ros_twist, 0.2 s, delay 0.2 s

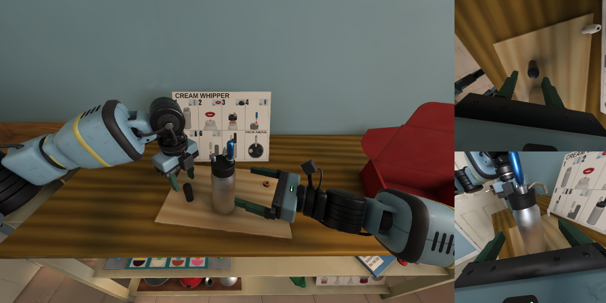R 465 -56 143, 43 89 -14, 90 -43 0, 110. L 508 132 110, 0 0 -100, 82 -57 0, 49. Base. Head 0 38. Camera 201 0 463, 79 0 -62, 0 -100 0

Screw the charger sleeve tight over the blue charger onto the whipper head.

right_twist: {linear: {x: 0.010, y: 0.043, z: -0.002}, angular: {x: 0.00, y: 0.00, z: 0.00}}
right_gripper: {position: 0.110}
left_twist: {linear: {x: 0.010, y: -0.005, z: -0.035}, angular: {x: 0.00, y: 0.00, z: -0.04}}
left_gripper: {position: 0.049}
cmd_vel: {linear: {x: 0.000, y: 0.000}, angular: {z: 0.00}}
head: {pan: 0.00, tilt: 0.00}
